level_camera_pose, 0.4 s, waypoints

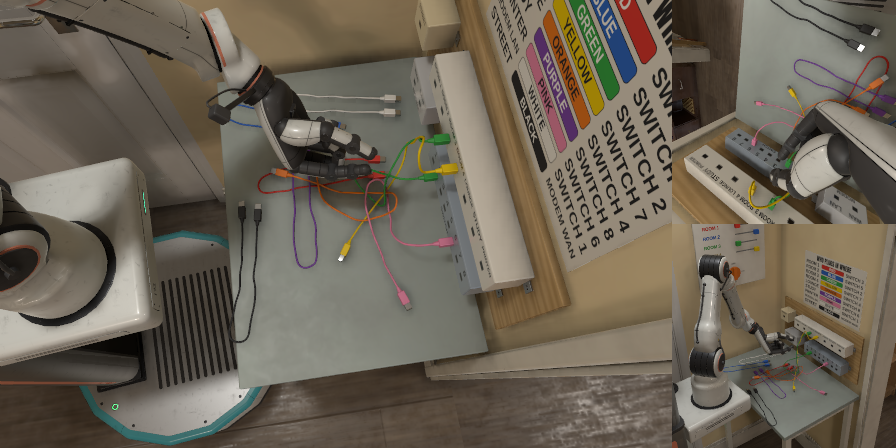R 34 694 349, 97 8 -24, -14 96 -24, 7, tips 21 46 177, 22 86 178, 9 62 106, -14 57 94, -30 55 84. Camera 920, -1 95 32, 100 1 0
R509673337597508476486596476007t500500500i500500500m500500500r500500500l500500500

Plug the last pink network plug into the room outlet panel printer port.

R504676333595532496474570433007i500501500r499500500
